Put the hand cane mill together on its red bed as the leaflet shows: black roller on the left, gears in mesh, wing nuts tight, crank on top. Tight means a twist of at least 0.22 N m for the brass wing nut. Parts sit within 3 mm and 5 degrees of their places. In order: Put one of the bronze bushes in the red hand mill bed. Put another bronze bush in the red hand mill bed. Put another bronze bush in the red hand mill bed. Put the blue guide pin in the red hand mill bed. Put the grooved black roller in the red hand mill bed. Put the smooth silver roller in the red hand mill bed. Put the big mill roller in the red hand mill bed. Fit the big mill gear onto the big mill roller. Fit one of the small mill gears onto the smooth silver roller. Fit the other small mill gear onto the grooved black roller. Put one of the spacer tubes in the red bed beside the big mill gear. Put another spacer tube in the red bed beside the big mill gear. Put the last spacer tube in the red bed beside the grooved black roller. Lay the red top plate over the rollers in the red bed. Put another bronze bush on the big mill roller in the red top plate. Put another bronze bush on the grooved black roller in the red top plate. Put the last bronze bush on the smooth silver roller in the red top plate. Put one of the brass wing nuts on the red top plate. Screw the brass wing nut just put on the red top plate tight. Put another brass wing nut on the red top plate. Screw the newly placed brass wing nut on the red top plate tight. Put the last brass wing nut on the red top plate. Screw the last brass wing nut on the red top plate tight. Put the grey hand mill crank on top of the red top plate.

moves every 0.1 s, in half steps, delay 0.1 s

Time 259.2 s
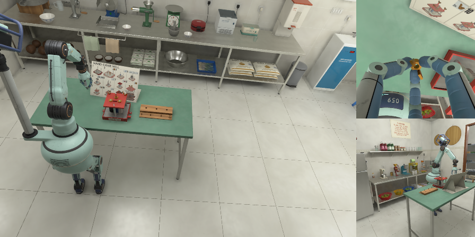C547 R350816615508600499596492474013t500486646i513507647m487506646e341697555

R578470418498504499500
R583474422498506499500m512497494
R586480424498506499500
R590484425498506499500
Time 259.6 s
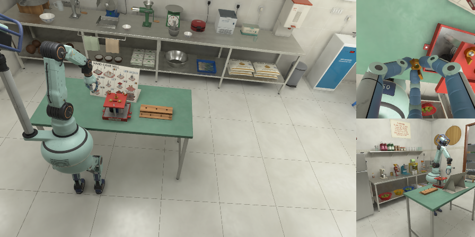C547 R367810597508600500595492470013t500486646i513507647m487506646e344689538

R593486427500506500500
R594488430500506500500
R599492434
R600498439
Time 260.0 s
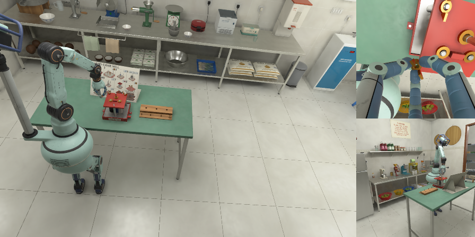C547 R387808581507600501594494466013t500487646i513507647m487507646e344687530

R590506452
R579514464
R557520480
R535522493
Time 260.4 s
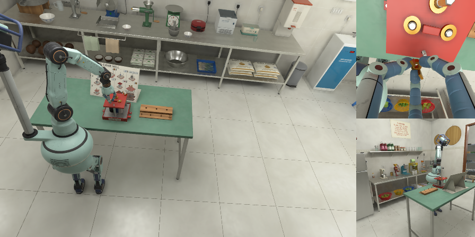C547 R405810571507600500594494466013t500487646i513507647m487507646e350688531

R517516497
hold
hold
hold
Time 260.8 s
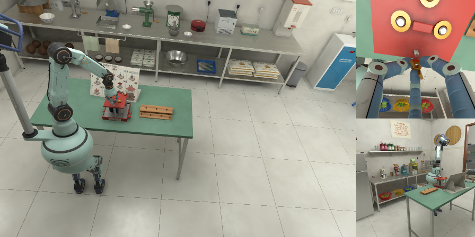C547 R408812571508600500594493466013t500487646i513507647m487507646e354689534

R500500503501500498500
R502502507503500500500
R501504508506500499500
R503506510506500499500
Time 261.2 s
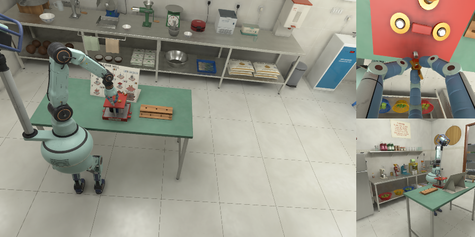C547 R408812572508600501594493466013t500487646i513507647m487507646e354689534

R502506507
R500508503
R499510502
R500510500
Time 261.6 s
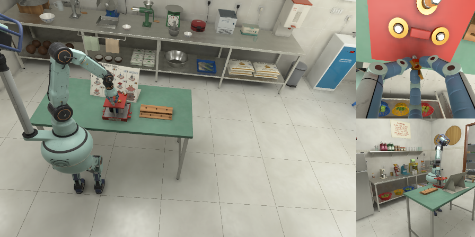C547 R408814573508600503594493466013t500487646i513507647m487507646e355690535

R500510500
R500510500
R500510500
R500510500
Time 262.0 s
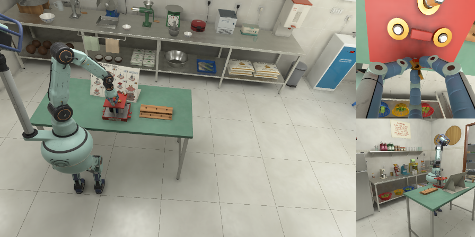C547 R408816573508600503594493466013t500487646i513507647m487507646e356690536

R500508500
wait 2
Ri487494493m511497495
Rt500503498i494497497m505499498
Rt500499500i501500500m499500500
Rt500497500i502501500m498501500
Rt500496500i504502500m496503500
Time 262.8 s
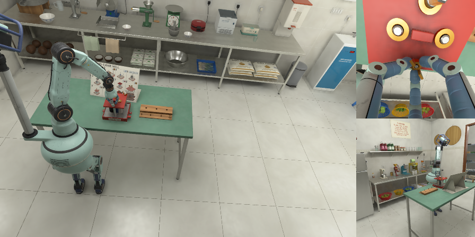C547 R408818573508600503594493466014t500486646i514508647m486507647e357691537

Rt500487500i511507499m489507500
Rt500484500i512507499m485510499
Rt500489500m490507500
Ri505503500m496503500
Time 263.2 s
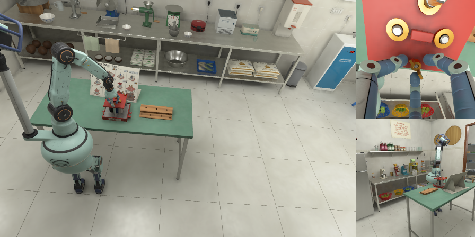C547 R408818573508600503594493466035t500474646i522513647m478512646e357691537

Ri501501500
hold
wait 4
R502498501498500506500
R504494501494502511500
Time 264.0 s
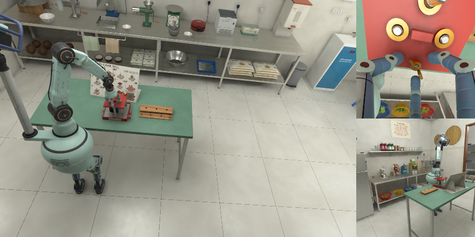C547 R408818573508600503594493466045t500469646i527515647m473515646e357691537

R508492499492502507500
R507492498496500499500
R504490498496500495500
R507490498498500493500
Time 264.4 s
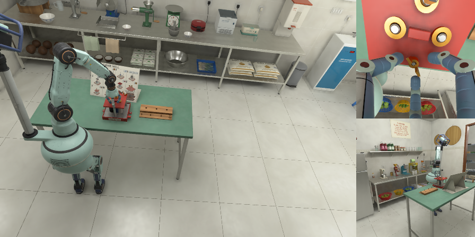C547 R409816573504600499594496466045t500469646i527515647m473515646e358691538

R521492508498502496500
R538498523498506499500
R552500511500508500500
R556500482500508500500
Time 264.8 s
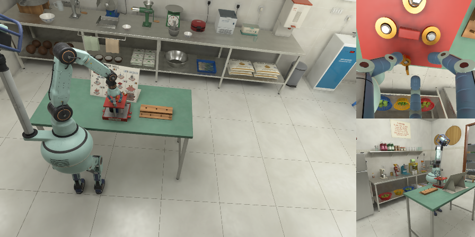C547 R414815575507600497593493464046t500468647i527515647m473515646e360692539

R530502455501508498500
R495502439501508498500t500504499
R463500453500508500500
R441500482498508499500t500503500
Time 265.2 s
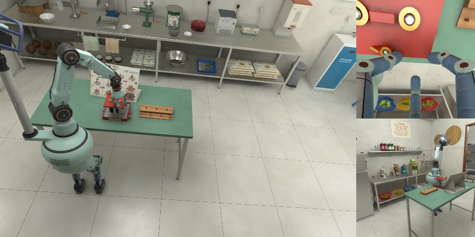C547 R420815567507600498590493458046t500469647i527515647m473515646e362692537

R446500520498508499500
R466500549499508502500t500498501
R502502554499508502500t500496501
R538502543500508500500t500494501
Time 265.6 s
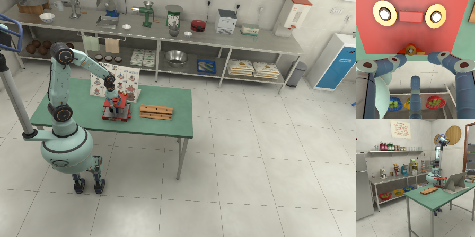C547 R410815569507600497587492452042t500474646i527515647m473515646e357690536

R555502513502508501500t500495501
R555500476502508501500
R530500450501508498500
R494500438501508498500
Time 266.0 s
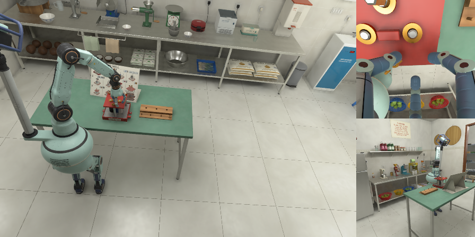C547 R419815572506600496585493447048t500465647i527515647m473515646e363693540

R460500456498508499500t500504499
R439500485498508499500t500504499
R446502522500508500500t500501500
R468502551499508502500
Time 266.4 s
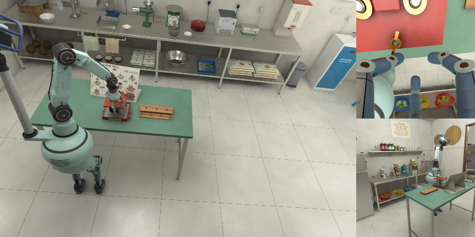C547 R413815564507600496581492441044t500471646i527515647m473515646e358690535

R505502554499508502500t500497501
R541502543500508500500t500496501
R554500510500508500500t500496501
R553500472500508500500t500498501
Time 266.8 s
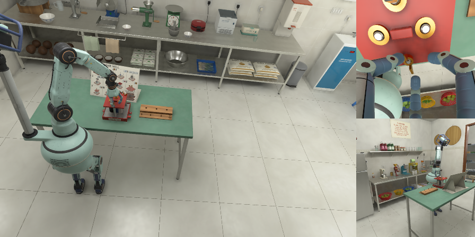C547 R413815573506600495577492437045t500470647i526515647m473515646e360692540

R526500447503508500500
R490502440501508498500t500503499
R459500457498508499500t500504499
R438500486499508502500t500504499
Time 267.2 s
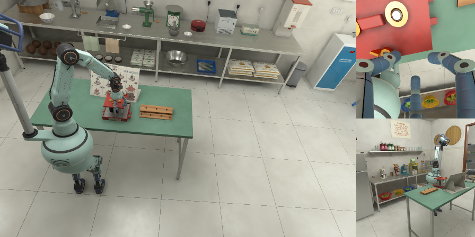C547 R418815565506600496573493432048t500466648i526515647m473515646e362692537

R447500525500508500500t500501500
R471502553500508500500
R507502555499508502500
R540502540499508502500t500496501
